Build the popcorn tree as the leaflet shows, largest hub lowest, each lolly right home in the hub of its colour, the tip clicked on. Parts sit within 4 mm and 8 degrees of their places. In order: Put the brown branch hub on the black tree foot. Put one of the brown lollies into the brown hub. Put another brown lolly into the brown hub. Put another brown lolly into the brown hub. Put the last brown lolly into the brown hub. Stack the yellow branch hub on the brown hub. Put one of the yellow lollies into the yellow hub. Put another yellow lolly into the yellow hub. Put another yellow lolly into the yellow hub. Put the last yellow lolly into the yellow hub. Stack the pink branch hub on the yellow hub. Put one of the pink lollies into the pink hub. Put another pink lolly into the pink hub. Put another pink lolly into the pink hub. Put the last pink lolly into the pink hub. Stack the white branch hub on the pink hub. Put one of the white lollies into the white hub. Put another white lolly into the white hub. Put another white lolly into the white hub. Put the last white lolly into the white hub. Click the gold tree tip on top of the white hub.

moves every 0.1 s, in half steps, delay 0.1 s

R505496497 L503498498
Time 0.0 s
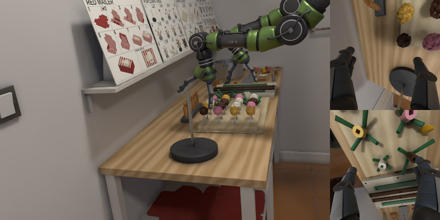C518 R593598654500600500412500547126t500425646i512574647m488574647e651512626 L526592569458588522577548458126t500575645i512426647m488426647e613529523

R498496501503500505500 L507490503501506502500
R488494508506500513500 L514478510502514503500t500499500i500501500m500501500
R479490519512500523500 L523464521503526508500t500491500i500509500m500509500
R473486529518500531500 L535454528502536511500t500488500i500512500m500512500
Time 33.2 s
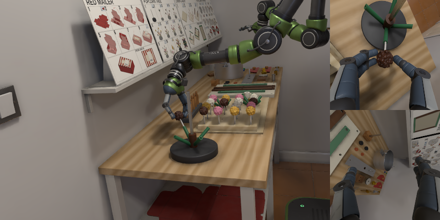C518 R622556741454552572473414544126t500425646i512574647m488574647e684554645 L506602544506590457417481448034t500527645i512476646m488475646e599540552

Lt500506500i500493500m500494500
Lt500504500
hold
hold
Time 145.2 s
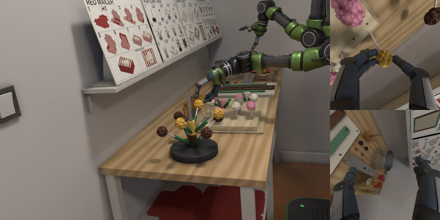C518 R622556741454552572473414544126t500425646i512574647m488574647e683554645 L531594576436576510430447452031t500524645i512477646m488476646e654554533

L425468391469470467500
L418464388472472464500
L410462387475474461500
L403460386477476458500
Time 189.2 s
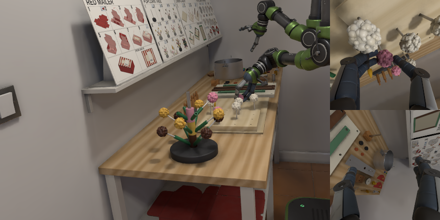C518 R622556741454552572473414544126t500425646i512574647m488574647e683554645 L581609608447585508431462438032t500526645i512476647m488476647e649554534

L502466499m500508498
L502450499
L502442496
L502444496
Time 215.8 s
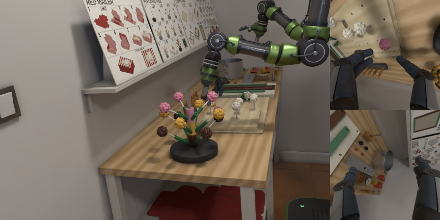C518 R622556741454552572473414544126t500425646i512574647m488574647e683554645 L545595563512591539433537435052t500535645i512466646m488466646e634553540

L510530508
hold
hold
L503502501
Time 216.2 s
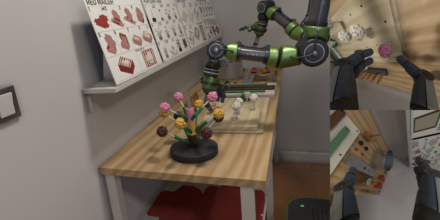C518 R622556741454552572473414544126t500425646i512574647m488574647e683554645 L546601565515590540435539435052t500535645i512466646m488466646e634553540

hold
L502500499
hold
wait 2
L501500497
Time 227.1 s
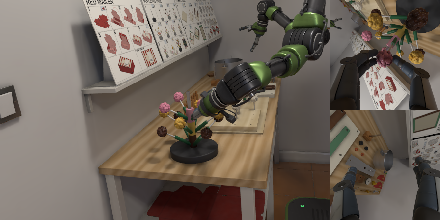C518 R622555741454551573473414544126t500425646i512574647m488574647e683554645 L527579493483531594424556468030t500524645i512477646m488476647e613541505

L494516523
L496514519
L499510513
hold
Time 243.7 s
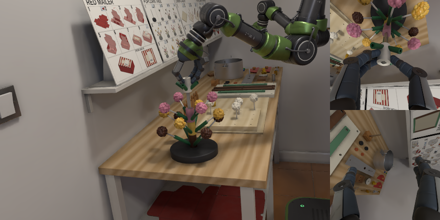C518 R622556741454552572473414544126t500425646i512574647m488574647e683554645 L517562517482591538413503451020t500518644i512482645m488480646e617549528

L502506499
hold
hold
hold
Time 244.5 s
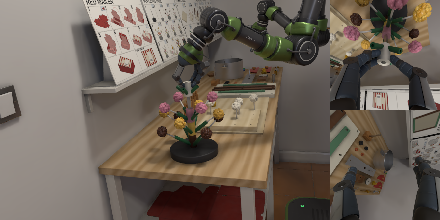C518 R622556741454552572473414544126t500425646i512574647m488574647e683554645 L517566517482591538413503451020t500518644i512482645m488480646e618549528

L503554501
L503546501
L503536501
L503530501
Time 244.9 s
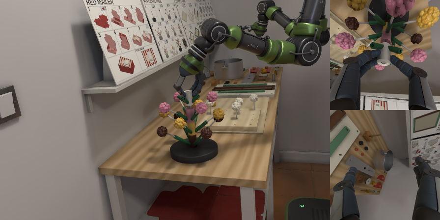C518 R622556741454552572473414544126t500425646i512574647m488574647e683554645 L517574517482591538413503451020t500518644i512482645m488480646e621550529

L503520501
hold
hold
hold
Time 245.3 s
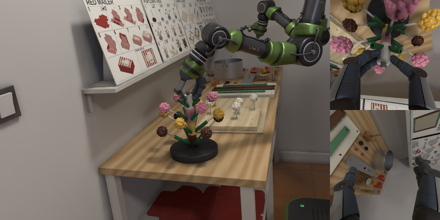C518 R622556741454552572473414544126t500425646i512574647m488574647e683554645 L517577517481591538413503451020t500518644i512483645m488480646e622550529

hold
L502502499t500489496i500510496m500511496
L502498499t500501500i500501500m500501500
Lt500502500i500499500m500499500
Lt500502500i500497500m500498500
Lt500503500i500496500m500497500
Lt500506500i500493500m500494500
Lt500506501i500492501m500494500
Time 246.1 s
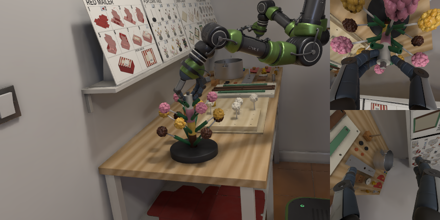C518 R622556741454552572473414544126t500425646i512574647m488574647e683554645 L517577517482591538413503451028t500522644i512479646m488476646e622550529

Lt500505501i500493501m500497500
Lt500503501i500497500
Lt500502501i500499500
L503496498
L508476490
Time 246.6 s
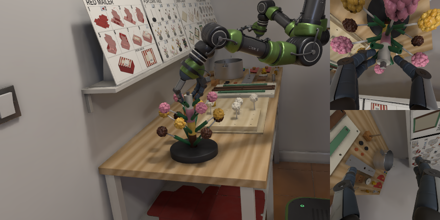C518 R622556741454552572473414544126t500425646i512574647m488574647e683554645 L517577517482591538413503451039t500528645i512472646m488472646e622550529

L516456487t500505500i500496500m500495500
L533438503502500503500t500506500i500494500m500494500
L553434530505500504500
L569450567509502506500t500503500
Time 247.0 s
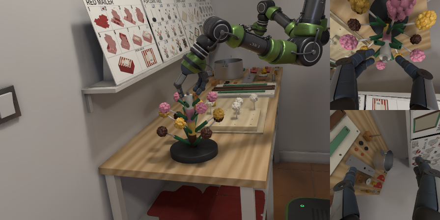C518 R622556741454552572473414544126t500425646i512574647m488574647e683554645 L520571516481590538413503451048t500533645i512468646m488468646e622550529

L579472597510504505500
L585496614514504503500
L585512621516506499500
L585526621517508494500
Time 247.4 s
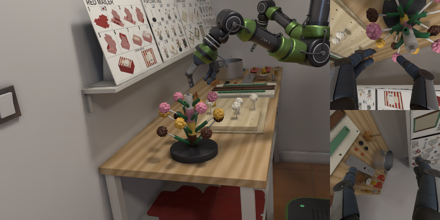C518 R622556741454552573473414544126t500425646i512574647m488574647e683554645 L531567530479588543412503452052t500535645i512466646m488466646e632553533

L583536621517510489500
L580546617518512484500
L579552615516512480500
L578558614516514477500
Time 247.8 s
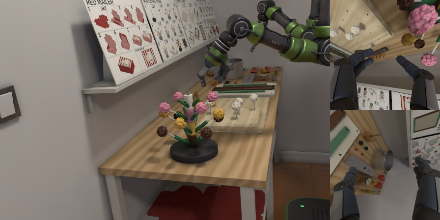C518 R622556741454552572473414544126t500425646i512574647m488574647e683554645 L543572549486585551411512457052t500535645i512466646m488466646e646554537

L577564612514514477500
L576568610513516475500
L575572609511516474500
L574574607508518471500
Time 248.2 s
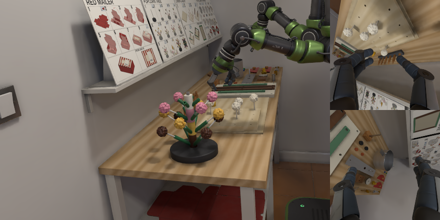C518 R622556741454552572473414544126t500425646i512574647m488574647e683554645 L555582567501582558410525465052t500535645i512466646m488466646e654554538

L571576606508518471500
L566572598504518473500
L558566586503516475500
L550558566502512482500
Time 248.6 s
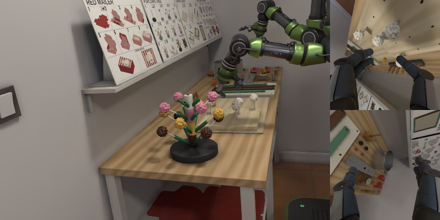C518 R622556741454552572473414544126t500425646i512574647m488574647e683554645 L566594583518578559412540474052t500535645i512466646m488466646e655554536

L539552546
L527538528
L518524512
L509512503
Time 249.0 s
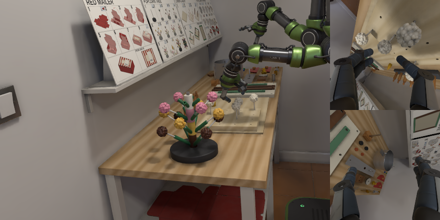C518 R622556741454552572473414544126t500425646i512574647m488574647e683554645 L572601590525577559414545478052t500535645i512466646m488466646e655554535

hold
hold
hold
hold
hold
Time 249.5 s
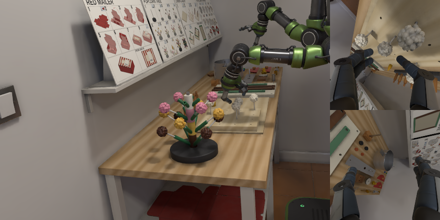C518 R622556741454552572473414544126t500425646i512574647m488574647e683554645 L572602590525577559414545478052t500535645i512466646m488466646e656554535

hold
L501498497
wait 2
L507514503
L512528507t500496500i500504500m500504500
L516538511t500497499i500502500m500502500
L516538511t500494499i500504500m500504500
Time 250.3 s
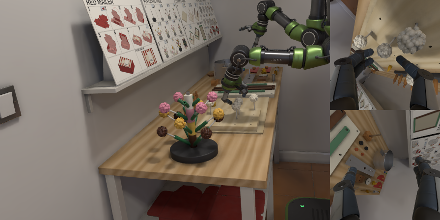C518 R622556741454552572473414544126t500425646i512574647m488574647e683554645 L573605591525577559414545478049t500533645i512468646m488468646e656554535

L514528507t500499500i500500501m500500501
Lt500497500i500503500m500503500
Lt500501500i500500501m500500501
Lt500497500i500503500m500503500
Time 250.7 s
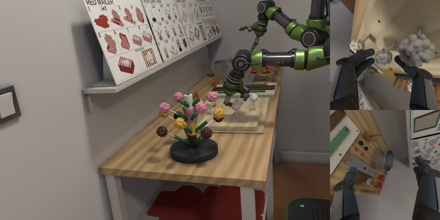C518 R622556741454552572473414544126t500425646i512574647m488574647e683554645 L575609592525577559414545478043t500530645i512470647m488470647e657554534

Li500503500m500503500
Lt500491501i500506500m500506500
Lt500496501i500506500m500505500
Lt500496500i500505500m500505500
Lt500498499i500502499m500503499
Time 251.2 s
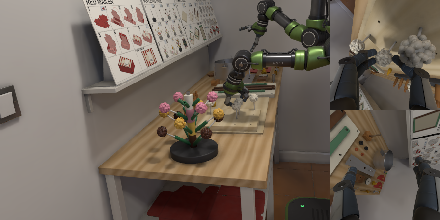C518 R622556741454552572473414544126t500425646i512574647m488574647e683554645 L575609592525577559414545478035t500525646i512474647m488473647e657554534

L502500499t500494498i500504499m500504499
Lt500491497i500506498m500506498
Lt500491497m500507498
Lt500491497i500507498m500508498
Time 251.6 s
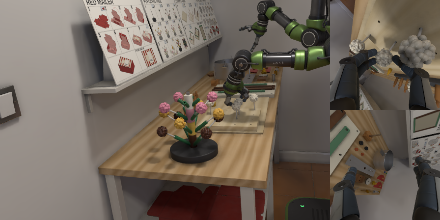C518 R622556741454552572473414544126t500425646i512574647m488574647e683554645 L575609592525577559414545478033t500525645i512475647m488474647e657554534

hold
Lt500492498
hold
hold
L502484499t500490497i500509497m500509497
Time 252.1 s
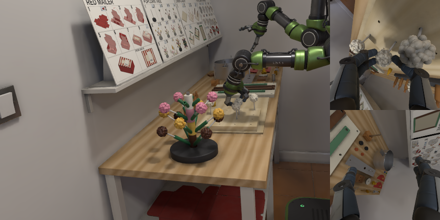C518 R622556741454552572473414544126t500425646i512574647m488574647e683554645 L575609592525577559414545478032t500524645i512475647m488475647e657554534

L502466499t500489497i500509498
L502450499m500510498
L502442499m500509498
L502444499
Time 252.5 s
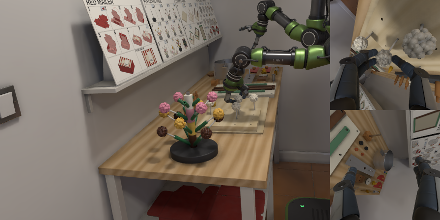C518 R622556741454552572473414544126t500425646i512574647m488574647e683554645 L575604592525577559414545478031t500523645i512476646m488475646e657554534

L502452499
L502466499
hold
hold
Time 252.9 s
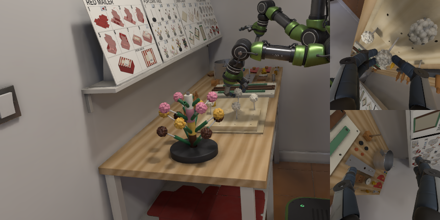C518 R622556741454552572473414544126t500425646i512574647m488574647e683554645 L575598592525577559414545478031t500523645i512476646m488475646e657554534

hold
hold
L480488491492500503500
L459474484484498505500
L427456471473498510500
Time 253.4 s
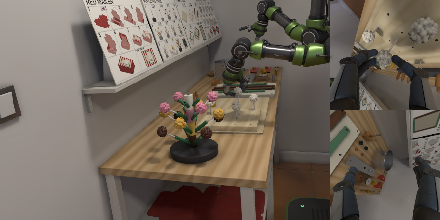C518 R622556741454552572473414544126t500425646i512574647m488574647e683554645 L575597592525577559414545478031t500523645i512476646m488475646e657554534

L406442461465496516500
L396432446458496520500
L396424431452496521500
L404422417450496523500
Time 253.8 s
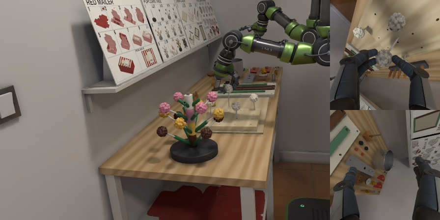C518 R622556741454552572473414544126t500425646i512574647m488574647e683554645 L562590587519587546411535470031t500523645i512476646m488475646e646554538

L410420405449496521500
L418420396449496521500
L424420390448496522500
L425422387448496522500
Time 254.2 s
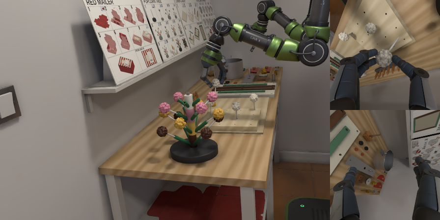C518 R622556741454552572473414544126t500425646i512574647m488574647e683554645 L547578573508597523409516462031t500523645i512476646m488475646e635553542

L427424390448496522500
L432432399452496521500
L440444410457496518500
L453470423470498512500
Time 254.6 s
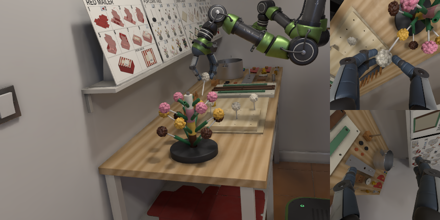C518 R622556741454552572473414544126t500425646i512574647m488574647e683554645 L535567556496600496409495458031t500523645i512476646m488475646e627552544

L463492436
L477506453
L488510470497500502500
hold
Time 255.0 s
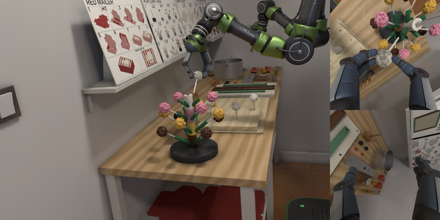C518 R622556741454552572473414544126t500425646i512574647m488574647e683554645 L528564546491598484410485459031t500523645i512476646m488475646e624551543

hold
hold
hold
hold
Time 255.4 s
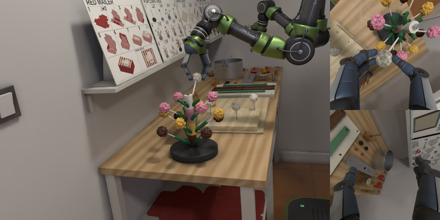C518 R622556741454552572473414544126t500425646i512574647m488574647e683554645 L527565544491598483410485459031t500523645i512476646m488475646e624551543

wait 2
L502496496
L503496493498500501500
L502496492
L500500493
L500502496
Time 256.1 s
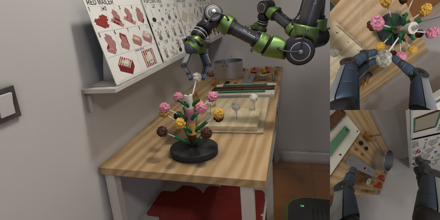C518 R622556741454552572473414544126t500425646i512574647m488574647e683554645 L527564543491598482410484459031t500523645i512476646m488475646e624551543

L501504497
hold
hold
hold
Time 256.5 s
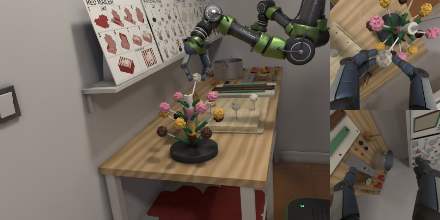C518 R622556741454552572473414544126t500425646i512574647m488574647e683554645 L527565543491598482410484459031t500523645i512476646m488475646e624551543

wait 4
L501500497
hold
L499502498
L499504498
L499504498
L500504496
L500504496
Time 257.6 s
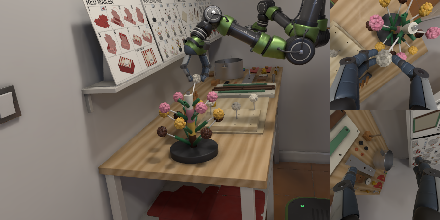C518 R622556741454552572473414544126t500425646i512574647m488574647e683554645 L527566543491598482410484459031t500523645i512476646m488475646e624551543

L501504494
hold
hold
L501500497
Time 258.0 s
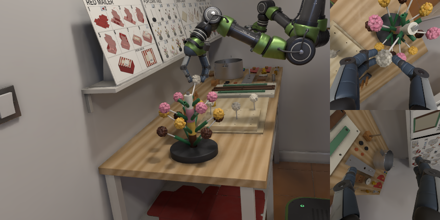C518 R622556741454552572473414544126t500425646i512574647m488574647e683554645 L527566542490598482410484459031t500523645i512476646m488475646e624551543

hold
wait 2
L499504491
L496510483
L494516475
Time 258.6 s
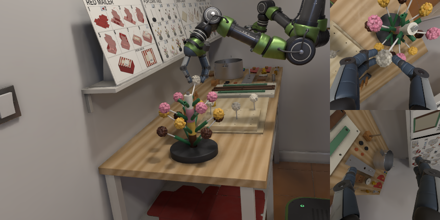C518 R622556741454552572473414544126t500425646i512574647m488574647e683554645 L526567542490598482410484459031t500523645i512476646m488475646e624551543

L493518474
L492518477501498502500
L494514480
L496510486
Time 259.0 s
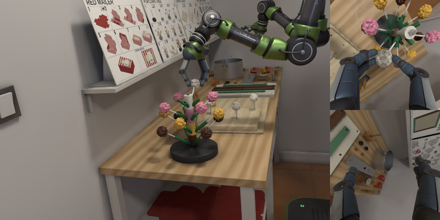C518 R622556741454552572473414544126t500425646i512574647m488574647e683554645 L525570538491598482410484459031t500523645i512476646m488475646e624551542

hold
Li500510497m500510497
hold
hold
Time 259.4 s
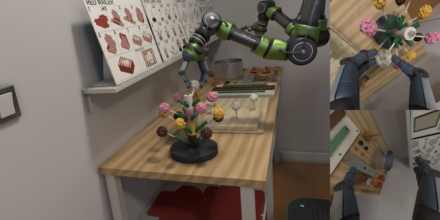C518 R622556741454552572473414544126t500425646i512574647m488574647e684554645 L524570537490598483411484458030t500523645i512476646m488475646e624551541

L501500497t500493498i500507498m500508498
L503500498t500498500i500502500m500503500
Lt500501500i500499500m500499500
L503500498t500502500i500498500m500498500
Lt500503500i500497500m500497500
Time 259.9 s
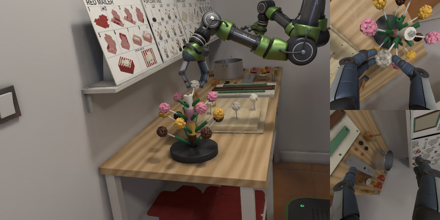C518 R622556741454552572473414544126t500425646i512574647m488574647e683554645 L524570537490598483411484458033t500524645i512474647m488473647e624551541

Lt500504500i500496500m500496500
Lt500507500i500495500m500494500
Lm500496500
Lt500505500m500499500
